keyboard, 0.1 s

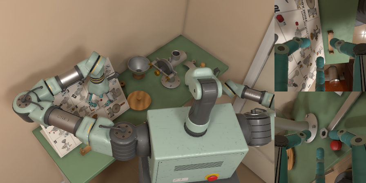R 300 1179 981, -59 55 60, 38 84 -39, 41, tips 0 -29 146, 25 14 146, -25 14 147. L -158 1017 742, 0 100 -1, 90 -1 -43, 45, tips 0 30 146, 26 -15 147, -26 -15 147. Base. Camera 1227, 0 79 62, 100 0 0

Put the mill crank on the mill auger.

R> a5 f4 w4 x1
